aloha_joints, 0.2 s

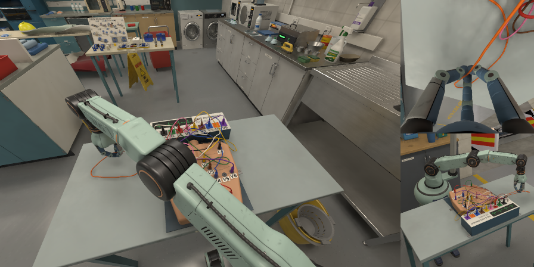R joints -41 58 26 -6 86 -134, 509 455 72, 1 3 -100, -100 8 -1, 0, tips 0 -5 147, 5 4 147, -6 4 147. Torso joints 186. Base. Head -13 46. Camera 56 192 587, 68 -16 -72, -22 -97 0
[-0.722, 1.011, 0.453, -0.107, 1.508, -2.347, 0.00, 0.000, -0.005, 0.147, 0.005, 0.004, 0.147, -0.006, 0.004, 0.147, 0.186, 0.000, 0.000, 0.000, -0.224, 0.799]

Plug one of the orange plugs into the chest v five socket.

[-0.720, 0.912, 0.651, -0.092, 1.349, -2.236, 0.10, 0.000, 0.010, 0.138, -0.016, -0.009, 0.132, 0.014, -0.008, 0.133, 0.186, 0.000, 0.000, 0.000, -0.223, 0.799]
